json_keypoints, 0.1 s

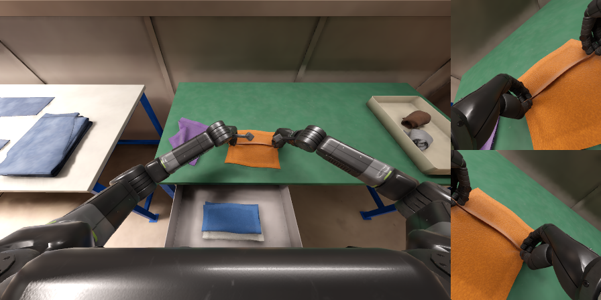R 498 -241 837, 4 13 -99, 100 6 5, 0, tips 17 43 122, 21 59 126, 4 58 125, -12 54 122, -27 55 110. L 510 -39 838, 1 -12 -99, -98 19 -3, 0, tips 19 -44 122, 23 -60 125, 4 -59 125, -13 -54 122, -28 -56 109. Base. Head 0 54. Camera 71 -1 1415, 57 0 -82, 0 -100 0
{"right": {"points": [493.9, -255.6, 956.2, 488.3, -241.2, 836.8, 508.6, -240.0, 837.7], "thumb": [17.2, 43.3, 121.6], "index": [21.2, 59.4, 125.6], "middle": [3.6, 57.9, 124.6], "ring": [-12.5, 53.5, 121.7], "little": [-27.2, 55.3, 109.6]}, "left": {"points": [508.4, -23.8, 956.6, 499.7, -36.6, 837.2, 519.8, -40.4, 837.9], "thumb": [18.9, -43.9, 121.6], "index": [22.7, -59.6, 125.4], "middle": [3.8, -59.0, 124.9], "ring": [-12.7, -54.4, 122.0], "little": [-27.6, -56.0, 109.2]}, "base": [0.0, 0.0, 0.000], "head": [0.000, 0.948]}

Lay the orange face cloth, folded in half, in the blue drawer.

{"right": {"points": [492.9, -256.1, 950.9, 486.0, -242.0, 831.5, 506.4, -240.8, 832.2], "thumb": [19.1, 69.2, 108.5], "index": [19.9, 39.8, 117.6], "middle": [4.4, 47.9, 120.6], "ring": [-12.5, 52.2, 121.6], "little": [-27.2, 54.4, 109.6]}, "left": {"points": [508.0, -23.3, 951.5, 498.5, -35.7, 832.1, 518.1, -39.4, 832.5], "thumb": [19.7, -68.9, 108.6], "index": [19.5, -39.7, 117.3], "middle": [4.4, -49.2, 120.9], "ring": [-12.7, -53.0, 121.9], "little": [-27.4, -55.3, 109.2]}, "base": [-0.1, 0.0, 0.000]}
